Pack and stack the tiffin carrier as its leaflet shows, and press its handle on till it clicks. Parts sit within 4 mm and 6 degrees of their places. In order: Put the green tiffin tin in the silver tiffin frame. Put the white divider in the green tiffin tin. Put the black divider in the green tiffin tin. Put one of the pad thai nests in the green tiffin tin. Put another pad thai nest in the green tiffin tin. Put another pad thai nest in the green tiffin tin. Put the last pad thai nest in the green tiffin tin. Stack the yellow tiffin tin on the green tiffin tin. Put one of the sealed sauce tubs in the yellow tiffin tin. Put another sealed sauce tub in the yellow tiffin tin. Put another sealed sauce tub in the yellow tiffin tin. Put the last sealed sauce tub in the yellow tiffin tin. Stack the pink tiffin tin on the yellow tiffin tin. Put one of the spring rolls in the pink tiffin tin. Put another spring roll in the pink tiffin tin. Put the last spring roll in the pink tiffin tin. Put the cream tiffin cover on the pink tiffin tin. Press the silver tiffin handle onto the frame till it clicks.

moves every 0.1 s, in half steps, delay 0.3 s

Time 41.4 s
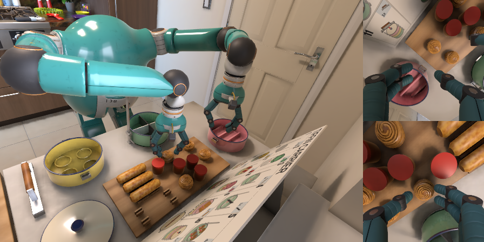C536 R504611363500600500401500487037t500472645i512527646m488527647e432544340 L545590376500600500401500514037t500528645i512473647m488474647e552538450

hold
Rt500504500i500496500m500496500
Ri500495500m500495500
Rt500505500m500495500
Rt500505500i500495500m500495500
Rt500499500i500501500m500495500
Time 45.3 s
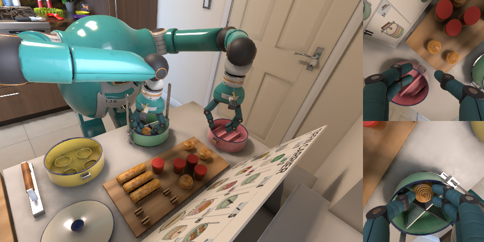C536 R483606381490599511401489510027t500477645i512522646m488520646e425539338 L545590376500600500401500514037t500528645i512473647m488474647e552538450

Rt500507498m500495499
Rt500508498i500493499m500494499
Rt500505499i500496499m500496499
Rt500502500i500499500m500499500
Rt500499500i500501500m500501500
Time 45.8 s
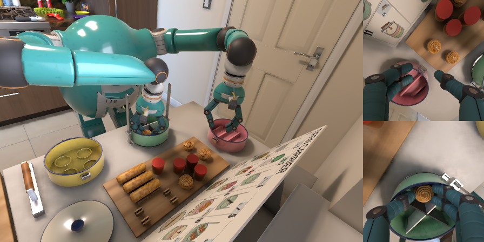C536 R483608382490599511401489510027t500477645i512522646m488520646e425540338 L545590376500600500401500514037t500528645i512473647m488474647e552538450

Rt500498500i500502500m500502500
R500500500
R500488500
R501474498t500500499
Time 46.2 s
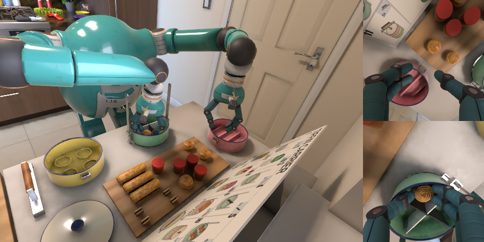C536 R483608382490599511401489510029t500476646i512523647m488521647e425540338 L545590376500600500401500514037t500528645i512473647m488474647e552538450

R506460492498500499500m500502500
R513454482498502499500
R526454467497504497500
R538462451495504496500t500500501
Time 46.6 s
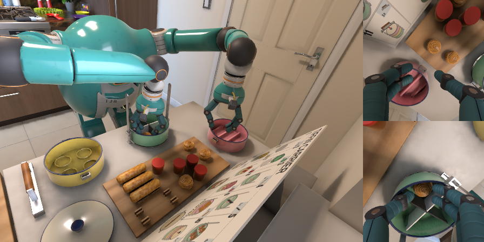C536 R484605381490599511401489510031t500475645i512524647m488522647e425539338 L545590376500600500401500514037t500528645i512473647m488474647e552538450

R552474439495504496500
R561484428495506496500e522498511
R563496422494506495500e528500513
R563504419492506494500
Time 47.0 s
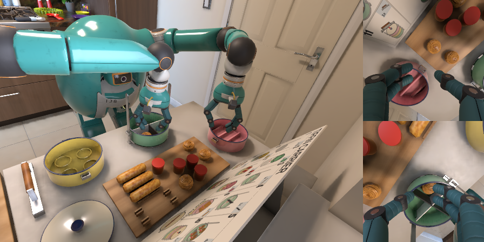C536 R489596375492599509401491512032t500475645i512524647m488524647e425535339 L545590376500600500401500514037t500528645i512473647m488474647e552538450

R563512419492506494500
R563518419493506496500
R560520425493506496500
R554520433494504495500
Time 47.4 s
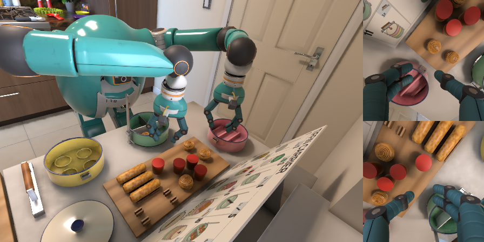C536 R502594359496600506402495517032t500475646i512524647m488524647e431536341 L545590376500600500401500514037t500528645i512473647m488474647e552538450

R540516450494504495500
R527512465
R514506483
hold
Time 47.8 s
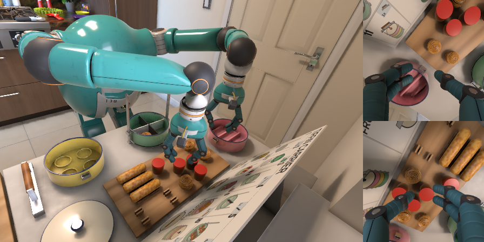C536 R515598343499600502402498521032t500475646i512524647m488524647e441541346 L545590376500600500401500514037t500528645i512473647m488474647e552538450

hold
hold
R503516503t500497500i500503500m500503500
R505534504
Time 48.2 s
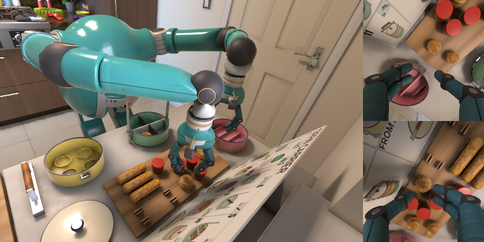C536 R519599338500600501402500522032t500475646i512524647m488524647e445543349 L545590376500600500401500514037t500528645i512473647m488474647e552538450

R502546504
R500548503
R500540500
R500528500
